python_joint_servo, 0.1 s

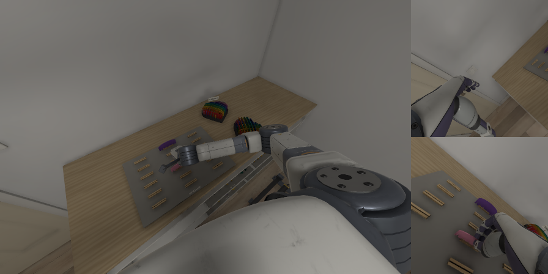R joints 49 35 -84 110 17 -72 74, 492 -69 58, 0 0 -100, 99 15 0, 0, tips 15 41 124, 21 53 122, 4 53 125, -10 41 67, -21 38 63. L joints -51 79 97 111 93 -99 10, 357 513 489, 0 0 -100, -100 0 0, 96, tips 15 12 123, 21 -106 124, 4 -106 125, -13 -107 122, -28 -104 102. Torso joints 831. Base. Head -26 50. Camera 119 -34 688, 57 -28 -77, -44 -90 0
right.servo_j([0.862, 0.603, -1.463, 1.912, 0.302, -1.253, 1.285])
right.gripper.move(0.000)
right.move_thumb(0.015, 0.041, 0.124)
right.move_index(0.021, 0.053, 0.122)
right.move_middle(0.004, 0.053, 0.125)
right.move_ring(-0.010, 0.041, 0.067)
right.move_little(-0.021, 0.038, 0.063)
left.servo_j([-0.887, 1.375, 1.698, 1.935, 1.624, -1.727, 0.172])
left.gripper.move(0.096)
left.move_thumb(0.015, 0.012, 0.123)
left.move_index(0.021, -0.106, 0.124)
left.move_middle(0.004, -0.106, 0.125)
left.move_ring(-0.013, -0.107, 0.122)
left.move_little(-0.028, -0.104, 0.102)
torso.move(0.831)
base.move(0.000, 0.000, 0.000)
head.move(-0.460, 0.879)

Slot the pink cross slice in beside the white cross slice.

right.servo_j([0.863, 0.604, -1.462, 1.915, 0.304, -1.255, 1.285])
right.move_thumb(0.017, 0.054, 0.120)
right.move_index(0.021, 0.047, 0.119)
right.move_middle(0.005, 0.047, 0.121)
right.move_ring(-0.011, 0.040, 0.067)
head.move(-0.459, 0.879)
